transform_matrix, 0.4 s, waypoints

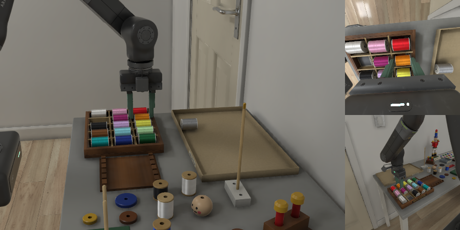R 505 70 43, 0 0 -100, 100 -4 0, 45. Base. Camera 357 -985 471, 20 90 -38, 98 -22 1
matrix: 0.037 0.999 -0.003 0.505 0.999 -0.037 -0.002 0.070 -0.002 -0.003 -1.000 0.043; gripper: 0.045
base: 0.000 0.000 0.000

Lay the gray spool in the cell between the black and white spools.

matrix: 0.047 0.999 0.001 0.531 0.999 -0.047 -0.001 0.059 -0.001 0.001 -1.000 0.075; gripper: 0.051
base: -0.001 0.000 0.000
